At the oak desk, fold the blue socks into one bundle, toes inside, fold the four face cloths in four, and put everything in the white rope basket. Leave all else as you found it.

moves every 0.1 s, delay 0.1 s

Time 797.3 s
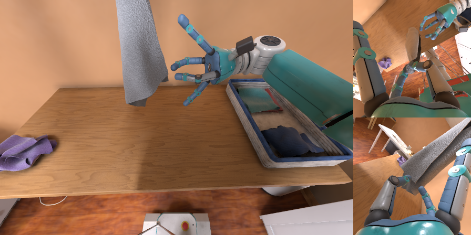C548 R500539316403509476476501597027t500490624i598500606m500530623r402500606e575534261 L480487320500600500597500525000t500501619i598500607m500489623r401500606e414438293 E500548

hold
hold
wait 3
Rm500495500
Rm500494500
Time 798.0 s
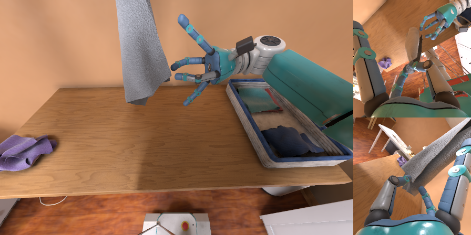C548 R500539316403509476476501597027t500490624i598500606m500530623r402500606e575534261 L480487320500600500597500525000t500501619i598500607m500489623r401500606e414438293 E500548

Rm500494500
hold
hold
hold
hold
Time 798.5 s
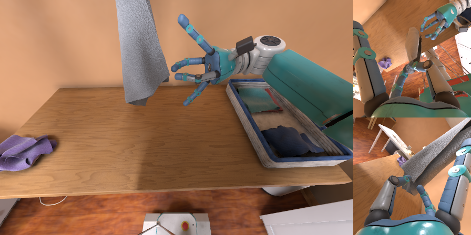C548 R500539316403509476476501597020t500490624i598500606m500523623r402500606e575534261 L480487320500600500597500525000t500501619i598500607m500489623r401500606e414438293 E500548

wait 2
R496499498501498500500
R492499498501496500500
R491498498500495500500
R491498497500495500500
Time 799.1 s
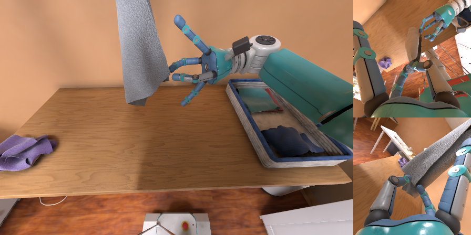C548 R498539316404509472472500596020t500490624i598500606m500523623r402500606e573533262 L480487320500600500597500525000t500501619i598500607m500489623r401500606e414438293 E500548

R491499497500495500500
R491498497500496500500
R494498498
hold
